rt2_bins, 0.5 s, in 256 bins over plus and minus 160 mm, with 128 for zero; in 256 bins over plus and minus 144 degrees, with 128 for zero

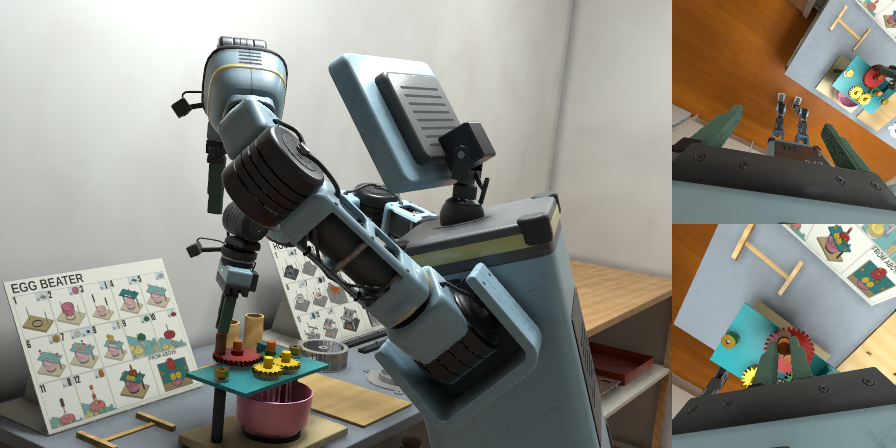R 534 -185 1035, 12 7 -99, 50 -86 0, 17. L 407 161 1331, 0 0 -100, 0 -100 0, 110. Base. Camera -104 1510 1544, 24 -96 -16, -96 -26 9

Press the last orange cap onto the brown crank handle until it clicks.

0 128 128 128 128 128 128 189 128 128 128 128 128 128 0 128 128 128
